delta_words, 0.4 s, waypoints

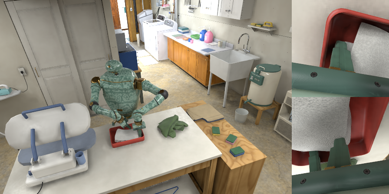R -235 1107 1330, 53 84 13, -24 0 97, 0. L -142 1141 1259, 2 99 -13, -97 -1 -25, 0. Base. Camera 1162, -4 51 86, 100 8 0

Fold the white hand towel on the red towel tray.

R left 3 down 1 near 27 tipaway 0 open 1 L right 1 down 4 tipaway 0 B500500500
